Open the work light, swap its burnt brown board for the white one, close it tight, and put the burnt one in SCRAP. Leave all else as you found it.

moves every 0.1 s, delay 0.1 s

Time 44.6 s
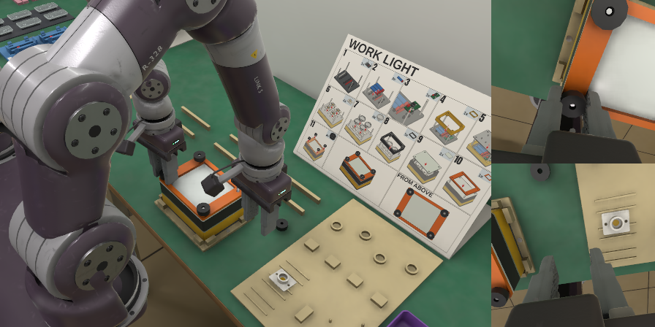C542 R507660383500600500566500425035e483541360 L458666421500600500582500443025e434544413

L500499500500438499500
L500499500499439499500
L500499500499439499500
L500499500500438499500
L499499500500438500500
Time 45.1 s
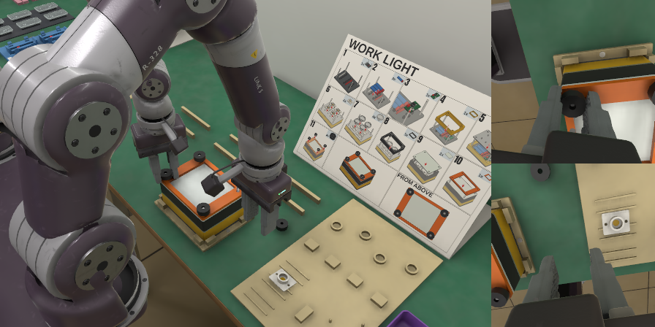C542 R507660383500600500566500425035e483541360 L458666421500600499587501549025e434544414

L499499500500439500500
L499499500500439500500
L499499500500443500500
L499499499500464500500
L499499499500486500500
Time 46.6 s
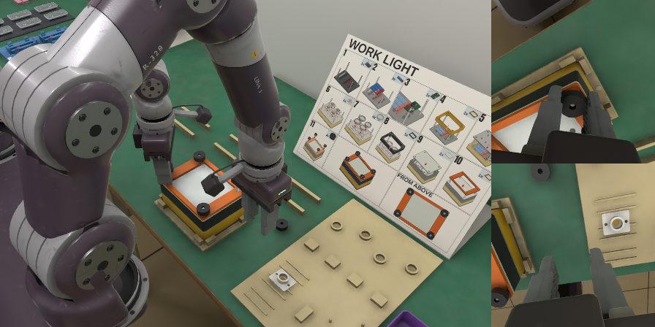C542 R507660383500600500566500425035e483541360 L458666421500600500507500600033e434544413

L499500500500561500500
L499500500500561500500
L499499500500561499500
L499499500500562499500
L499499500501562500500
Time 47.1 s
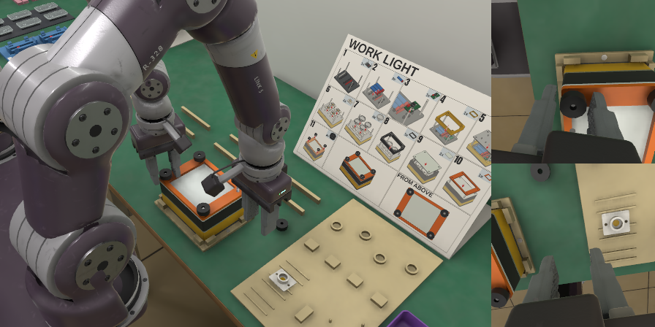C542 R507660383500600500566500425035e483541360 L458666421500600500593500538035e434544413

L499499499501561500500
L500499499500561500500
L499500500500562500500
L499500500501562500500
L499499499501561500500
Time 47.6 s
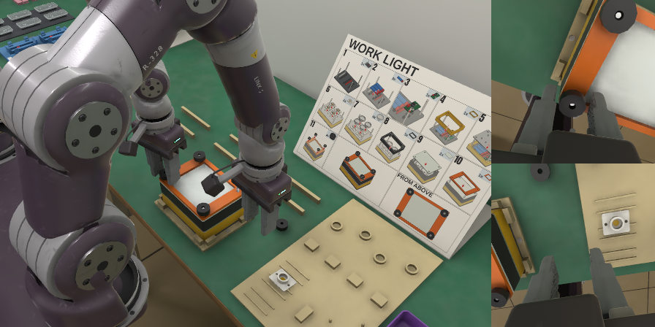C542 R507660383500600500566500425035e483541360 L458666421500600499574499432035e434544413

L499499499501561500500
L499499500500561500500
L499499500500561500500
L499499500501562500500
L499500500501562500500
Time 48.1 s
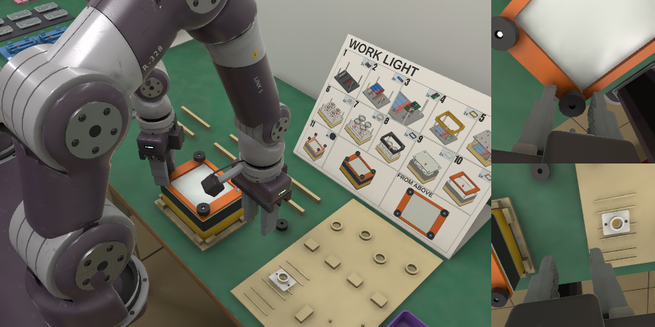C542 R507660383500600500566500425035e483541360 L458666421500600499461500408035e434544413

L499500499501561500500
L500499499501561500500
L499499500500561500500
L499499500500561500500
L499499500500561500500
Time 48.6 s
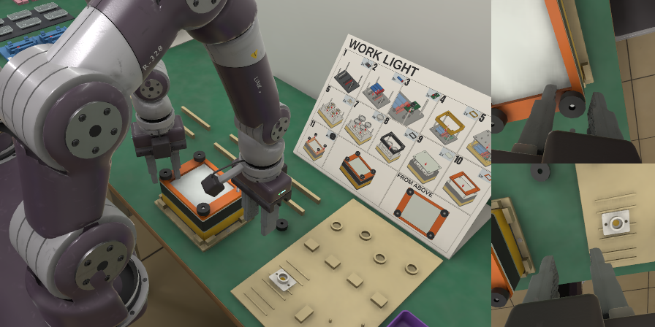C542 R507660383500600500566500425035e483541360 L458666421500600500401500485035e434544413

L499499499501562500500
L499500499501562499500
L499500499500553499481
L499499500500511500500
L500499500500466500500
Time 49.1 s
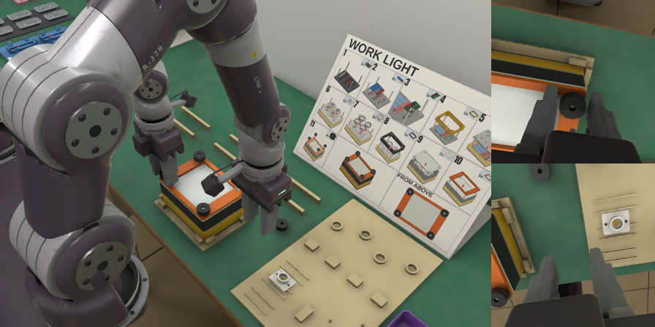C542 R507660383500600500566500425035e483541360 L458666420500600500440500580025e434544413

L500499500500443500500
L500499500500439500500
L499499500499438500500
L499499500499438500500
L499499500500438500500
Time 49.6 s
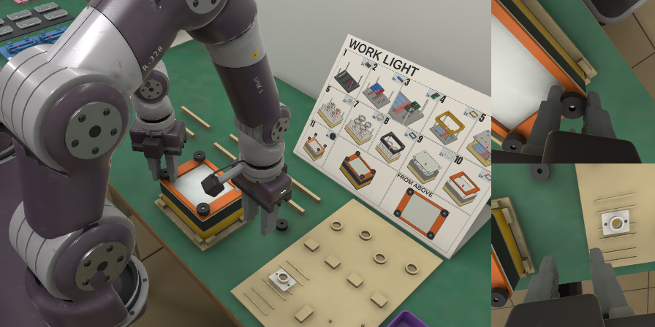C542 R507660383500600500566501425035e483541360 L458666420500600500400500505025e434544413

L499499500500439500500
L499499500500439500500
L498499499500439500500
L498499499499438499500
L499499499499438499500
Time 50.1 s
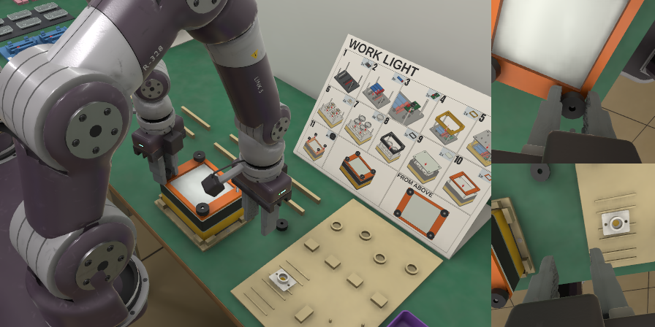C542 R507660383500600500566500425035e483541360 L458666421500600500452500412025e434544413

L499499500500439500500
L499499499499439500500
L499499499499439500500
L499499499499438500500
L499499498499438500500
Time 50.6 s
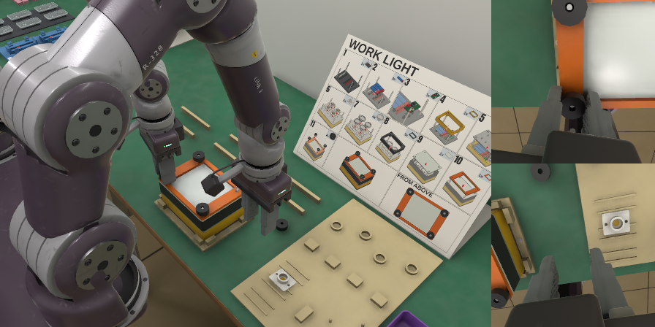C542 R507660383500600500566500425035e483541360 L458666421500600501567500426025e434544413

L499499498499438500500
L499499498499439499500
L500499498499439499500
L500499498499438499500
L500499498499438499500
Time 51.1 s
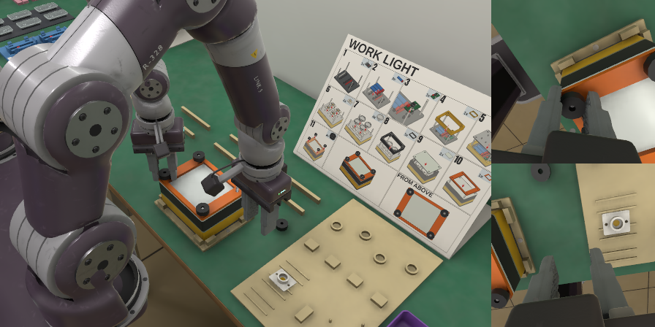C542 R507660383500600500566500425035e483541360 L458666421499600500598501517025e434544413

L500499499500439499500
L500499499500439499500
L500499499500438499500
L501499499500446499510
L501499500500488499509
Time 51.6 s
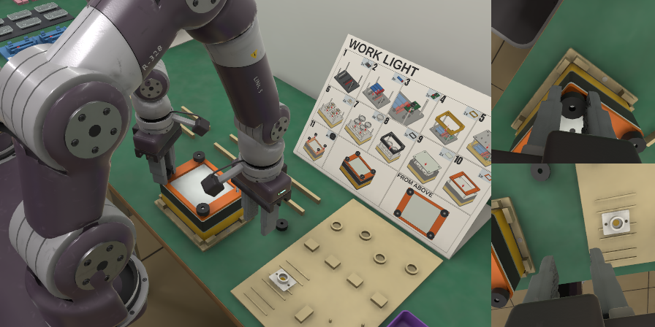C542 R507660383500600500566500425035e483541360 L458666421499600500527500596025e434544413

L500499500500534499500
L499499499500557500500
L499499499501562500500
L499499500501562500500
L499499500500561500500
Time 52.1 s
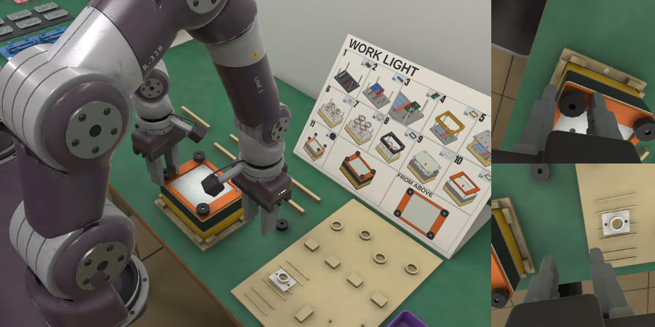C542 R507660383500600500566500425035e483541360 L458666420500600500567500574034e434543413

L499499500500561500500
L499500499500561500500
L499500499500561500500
L499499499500562500500
L499499500501562500500
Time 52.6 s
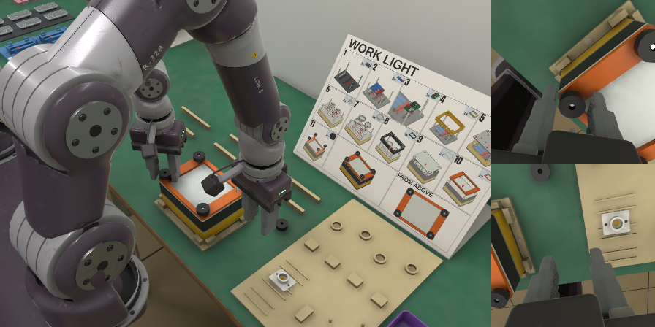C542 R507660383500600500566500425035e483541360 L458666420500600500596500472034e434544413

L499499500501561500500
L499499500500561500500
L499499500500562500500
L499500500501562500500
L499500499501561500500
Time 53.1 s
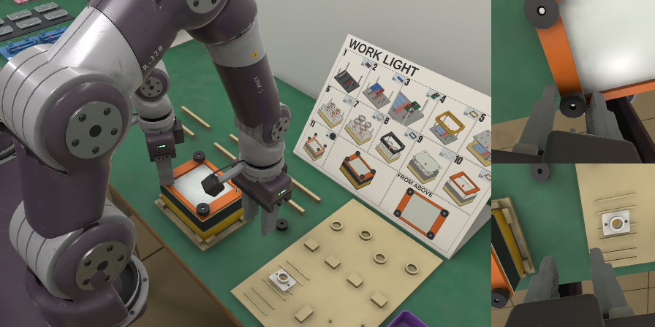C542 R507660383500600500566500425035e483541360 L458666421500600499515499401034e434543413

L499499499500561500500
L499499499500561500500
L499499500501561500500
L499500500501562500500
L499499500501562500500
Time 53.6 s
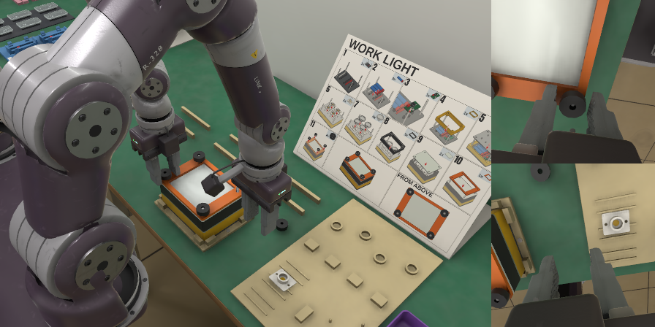C542 R507660383500600500566500425035e483541360 L458666421500600500418500443034e434544413

L499499500500561500500
L499499499500561500500
L499500499500561500500
L499499500500561499500
L499499500500557499500
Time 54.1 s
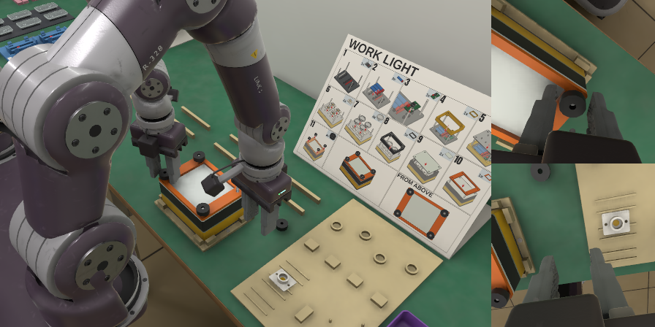C542 R507660383500600500566500425035e483541360 L458666420499600500419500559034e434544413

L499499500501537500500
hold
L500499499500502500500
hold
hold
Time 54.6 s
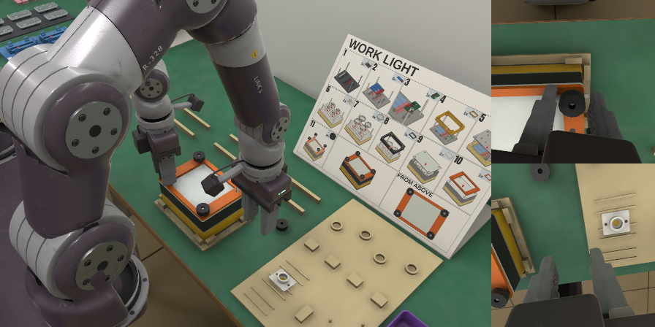C542 R507660383500600500566500425035e483541360 L458666421500600500452500588034e434544413

L498500500500475499482
L498500500500450499500
L499499499499439500500
L499499499499438500500
L499499499499438500500
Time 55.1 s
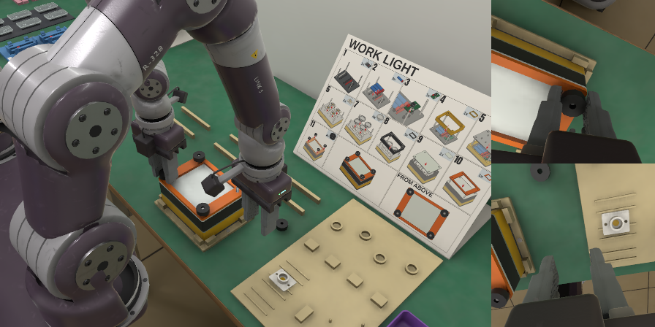C542 R507660383500600500566500425035e483541360 L458666421500600500412500548025e434543413

L499499499500438500500
L499499499500439500500
L500499499499439500500
L500499499499439500500
L500499499499438499500
